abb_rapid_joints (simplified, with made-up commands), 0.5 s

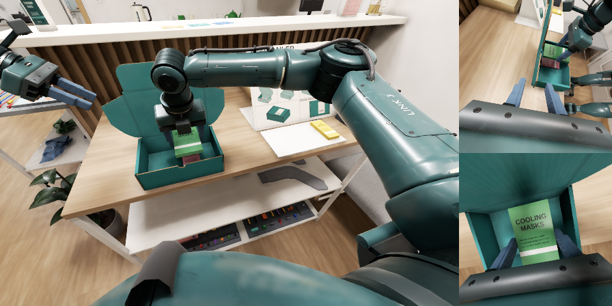R joints 99 18 -94 91 85 -85 74, 508 -26 925, 25 0 -97, -1 -100 0, 74. L joints 91 35 -69 50 123 -92 -69, 601 191 1034, 0 -74 -67, -100 0 -1, 40. Torso joints 305. Base. Head -18 44. Camera 107 -26 1237, 68 -22 -70, -31 -95 0
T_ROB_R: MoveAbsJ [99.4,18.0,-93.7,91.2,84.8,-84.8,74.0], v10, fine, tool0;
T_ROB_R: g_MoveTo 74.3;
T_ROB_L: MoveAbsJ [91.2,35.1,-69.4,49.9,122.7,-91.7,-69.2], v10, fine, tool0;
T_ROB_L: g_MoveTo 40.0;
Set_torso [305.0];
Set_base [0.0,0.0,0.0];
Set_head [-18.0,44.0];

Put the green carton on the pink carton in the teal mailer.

T_ROB_R: MoveAbsJ [94.1,18.1,-96.5,92.0,79.5,-80.7,75.6], v150, fine, tool0;
T_ROB_R: g_MoveTo 68.4;
T_ROB_L: MoveAbsJ [91.1,35.1,-69.4,50.0,122.7,-91.7,-69.2], v10, fine, tool0;
